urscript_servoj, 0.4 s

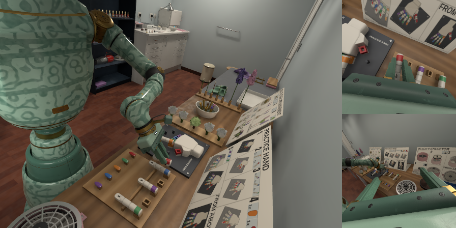R joints -37 53 60 130 -69 59 -65, 370 -356 361, 69 70 -20, 72 -70 5, 110. L joints 63 26 -77 96 56 -107 -58, 570 147 93, 58 22 -78, 36 -93 0, 17. Torso joints 344. Base. Camera 802 -255 572, -44 73 -53, 78 60 18
servoj([-0.6463, 0.9333, 1.0487, 2.2660, -1.2119, 1.0368, -1.1412]) # right
rq_move(0) # right
servoj([1.1081, 0.4576, -1.3442, 1.6726, 0.9852, -1.8726, -1.0205]) # left
rq_move(216) # left
set_torso([0.344])
set_base([0.000, 0.000, 0.0000])

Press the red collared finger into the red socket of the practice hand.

servoj([1.0565, 0.4931, -1.2699, 1.6872, 1.1001, -2.1321, -0.7076]) # left
rq_move(255) # left
